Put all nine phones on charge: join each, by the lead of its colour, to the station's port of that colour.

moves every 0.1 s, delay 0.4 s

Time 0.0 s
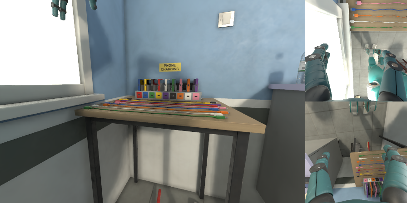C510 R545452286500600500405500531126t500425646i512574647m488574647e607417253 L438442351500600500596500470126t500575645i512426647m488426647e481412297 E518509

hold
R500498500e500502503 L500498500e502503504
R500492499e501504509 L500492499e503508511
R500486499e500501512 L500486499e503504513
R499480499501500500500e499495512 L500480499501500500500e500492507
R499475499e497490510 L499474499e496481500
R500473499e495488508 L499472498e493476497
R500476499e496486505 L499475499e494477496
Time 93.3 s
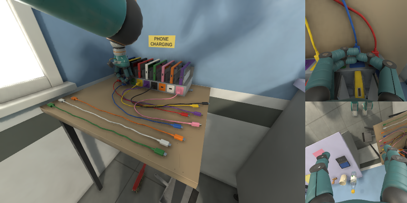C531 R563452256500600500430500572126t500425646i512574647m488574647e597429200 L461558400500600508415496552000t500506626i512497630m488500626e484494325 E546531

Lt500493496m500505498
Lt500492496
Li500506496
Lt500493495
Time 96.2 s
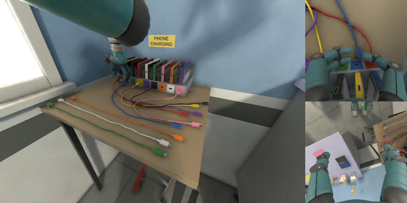C531 R563452256500600500430500572126t500425646i512574647m488574647e597429200 L457552393493600504415492552026t500523630i512480631m488480631e489495322 E546531

hold
Lt500498500i500502500m500502500
L500502502500498499500t500499500i500501500m500501500
L500504503500496498500t500496499i500504499m500503499
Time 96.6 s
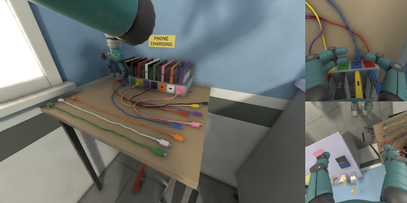C531 R563452256500600500430500572126t500425646i512574647m488574647e597429200 L456549390493600503415492552035t500527630i512474631m488475631e491494320 E546531

L501508505501493497500t500496500i500504500m500504500
L501512508502489496500t500497499i500503499m500503499
L501514510502487496500t500501500i500501500m500500501
L501513510502488496500t500500499i500502500m500501500e493498506
L500510507502490496500t500495497i500506498m500505498
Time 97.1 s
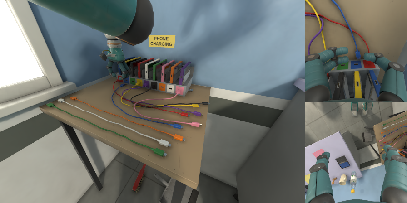C531 R563452256500600500430500572126t500425646i512574647m488574647e597429200 L456550391495600503412494548031t500524629i512477630m488477630e490494321 E546531

L500506504501494497500t500500501i500501500m500501500
L500503502501497499500t500496499i500503499m500504499
Lt500501502i500498501m500498501
Lt500501501i500498501
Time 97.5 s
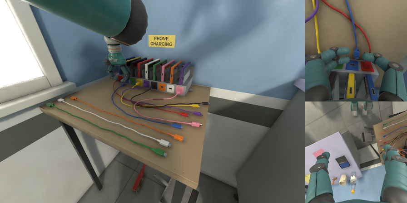C531 R563452256500600500430500572126t500425646i512574647m488574647e597429200 L456555395500600505406498533028t500523629i512479630m488478630e487494323 E546531

Lm500498501
hold
L500502501
L500505502
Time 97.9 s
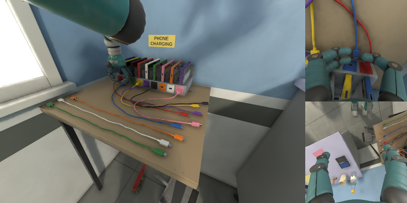C531 R563452256500600500430500572126t500425646i512574647m488574647e597429200 L456557396502600507404500527023t500521629i512481630m488480630e486494324 E546531

L500509502
L500512502
L501512502
L501511502499501499500
L501510502499501499500
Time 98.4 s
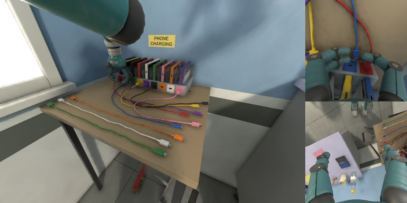C531 R563452256500600500430500572126t500425646i512574647m488574647e597429200 L456558397502600507404500527025t500522629i512480630m488480630e485495324 E546531

L502510501t500501502
Lt500502503
Lt500502504
hold
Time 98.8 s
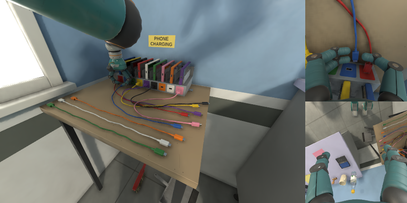C531 R563452256500600500430500572126t500425646i512574647m488574647e597429200 L456561398501600507404499527024t500521628i512480630m488480630e483496325 E546531

L502507501t500503504
Lt500503504
L502506500t500503504
L502505500t500501503i500501500m500501500
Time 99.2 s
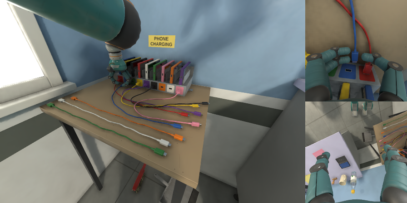C531 R563452256500600500430500572126t500425646i512574647m488574647e597429201 L456562398501600507404499527024t500520628i512480630m488480630e483497325 E546531

L502505500t500496501i500505500m500505500
Lt500495500
Li500505500m500505500
Lt500500501i500505500m500505500
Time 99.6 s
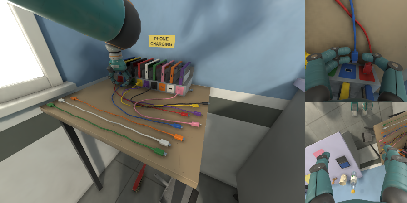C531 R563452256500600500430500572126t500425646i512574647m488574647e597429201 L456562398501600507404498527024t500521629i512480630m488480630e484497325 E546531

Lt500503501i500505500m500505500
Li500505500m500505500
Lt500502501i500505500m500505500
Li500505500m500505500
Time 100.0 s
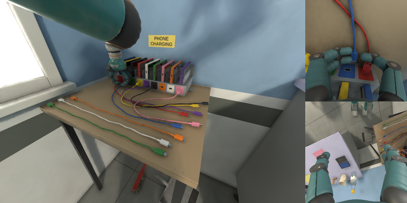C531 R563452256500600500430500572126t500425646i512574647m488574647e597429200 L456562398501600507404499527017t500518628i512484630m488484630e484497325 E546531

Li500505500m500505500
Li500505500m500505500
Li500505500m500505500
Li500505500m500505500
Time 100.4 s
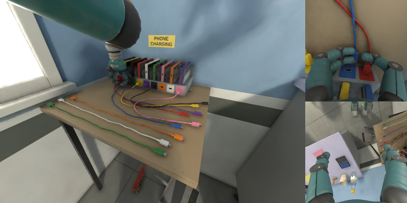C531 R563452256500600500430500572126t500425646i512574647m488574647e597429200 L456562398501600507404499527013t500520628i512491630m488490631e483497325 E546531

Lt500497502i500501500m500501500
Lt500493500i500503498m500503498
Lt500488497i500506496m500506496
Lt500486494i500509494m500509494
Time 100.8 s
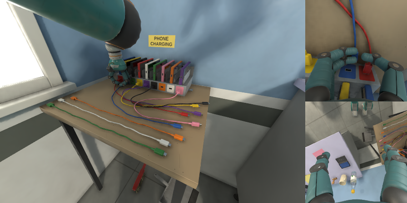C531 R563452256500600500430500572126t500425646i512574647m488574647e597429200 L456562398501600507404499527008t500520628i512496631m488495631e483497325 E546531

Lt500487495i500508495m500508495
Li500506497m500506497
L501500500500500500500i500505498m500505498
Lt500491497i500505498m500505498
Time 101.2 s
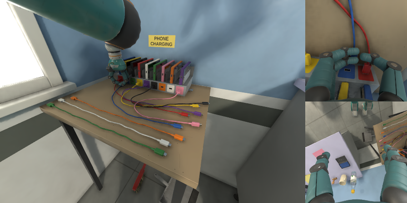C531 R563452256500600500430500572126t500425646i512574647m488574647e598429200 L455562398501600507404499527000t500514626i512501628m488501628e483497325 E546531

L503502500t500491497
Lm500506497
Li500506497
L500500500500500500500t500491496
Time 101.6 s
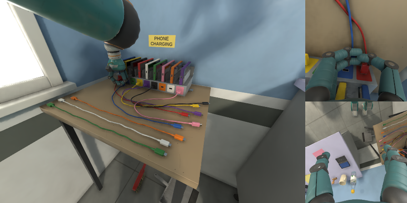C531 R563452256500600500430500572126t500425646i512574647m488574647e598429200 L454561398501600507404499527000t500510625i512504627m488504627e483497325 E546531

Li500506496
hold
L502502500
L500500500500500500500
hold
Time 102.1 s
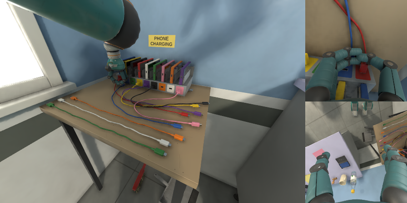C531 R563452256500600500430500572126t500425646i512574647m488574647e597429200 L454561398500600508404498526000t500509626i512504628m488504628e483497325 E546531

hold
hold
hold
Lt500494497i500503497m500503497
Lt500501500i500492500m500492500
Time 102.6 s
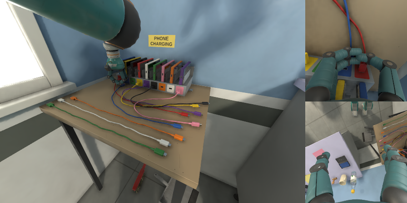C531 R563452256500600500430500572126t500425646i512574647m488574647e597429200 L453560398500600508403498526000t500508627i512504628m488504628e483496325 E546531

Lt500510504i500480502m500480502
Lt500513503
Lt500515503i500483502m500483502
Lt500513503
Lt500512503
Lt500510503
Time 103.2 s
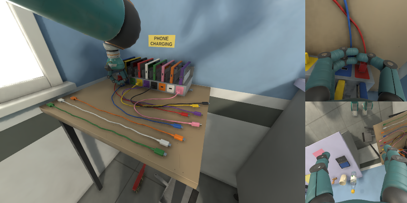C531 R563452256500600500430500572126t500425646i512574647m488574647e597429200 L454560398500600508403498526002t500511627i512492629m488492629e483496325 E546531

Lt500509503
hold
L499502501499500499500t500507503
L504504500499501498500t500506503
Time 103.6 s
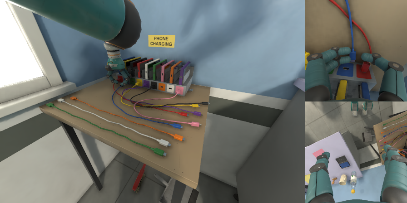C531 R563452256500600500430500572126t500425646i512574647m488574647e597429200 L454561398500600508404498526024t500521628i512480631m488480631e484496324 E546531

L506502498499501498500t500505503
L504496497498501498500t500503503
L502492497
L500492496t500499502
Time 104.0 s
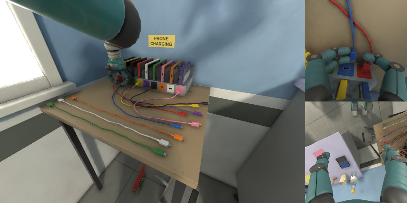C531 R563452256500600500430500572126t500425646i512574647m488574647e597429200 L455561398501600508404499527028t500525629i512480631m488480631e483496325 E546531

R500500500 L500495497t500498501
Lt500495499
L500499500t500495498
Lt500496498
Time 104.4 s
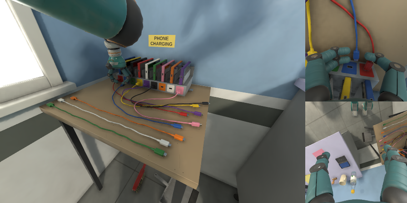C531 R563452256500600500430500572126t500425646i512574647m488574647e597429200 L457558396503600506404501528031t500527631i512480631m488480631e485495324 E546531

hold
L500499500t500501499i500498500m500498500
L500496500
L497493502500503499500
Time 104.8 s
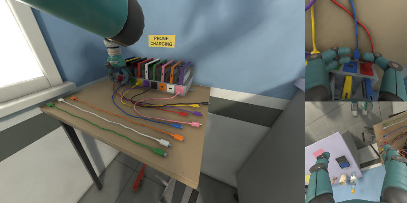C531 R563452256500600500430500572126t500425646i512574647m488574647e597429200 L457557396503600506404501528026t500523631i512480631m488480631e485495324 E546531

L493491505501507498500
L489493510503510497500
L486498514504513496500
L486504514504513496500
L491508513503510497500
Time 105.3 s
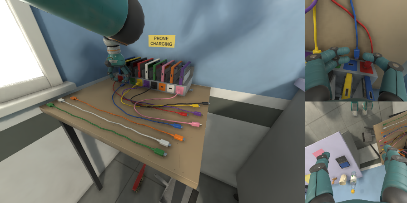C531 R563452256500600500430500572126t500425646i512574647m488574647e597429200 L456555396504600506404502529028t500523630i512478631m488478631e485494324 E546531

L496509509502506498500
L499508505
L500507502
L501504501
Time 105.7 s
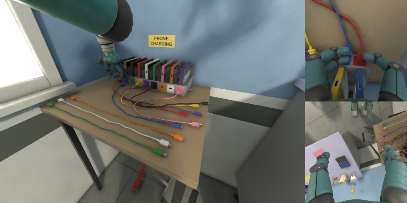C531 R563452256500600500430500572126t500425646i512574647m488574647e597429200 L450555402511599510412505548029t500523630i512478631m488478631e475494329 E546531

L500502501
hold
hold
hold
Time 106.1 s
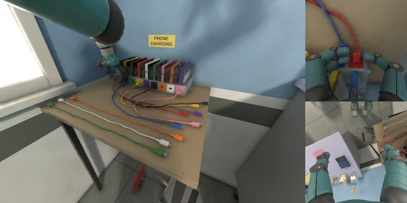C531 R563452256500600500430500572126t500425646i512574647m488574647e597429200 L450558404513599510414505551029t500523630i512478631m488478631e473495330 E546531

Lt500494500i500505500m500505500
L501501500
Li500505500m500505500
Lt500497500i500505500m500505500
Lt500498500i500505500m500505500
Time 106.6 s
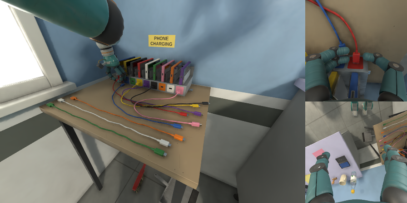C531 R563452256500600500430500572126t500425646i512574647m488574647e597429200 L450558404512599511414505551027t500522630i512478631m488479631e473495330 E546531

Lt500501500i500505500m500505500
Lt500503500i500505500m500505500
Li500505500m500500499
Li500505500
